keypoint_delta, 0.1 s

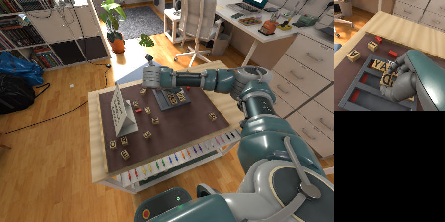R 12 483 494, -14 91 39, 94 0 35, 14, tips 15 26 124, 15 66 125, 6 45 62, -10 42 56, -22 42 51. Base. Camera 549, 0 81 58, 100 0 0

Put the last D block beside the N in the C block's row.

R499502500514499505488500495t501513497i502487497m500500500r500500500l500500500 B500500500
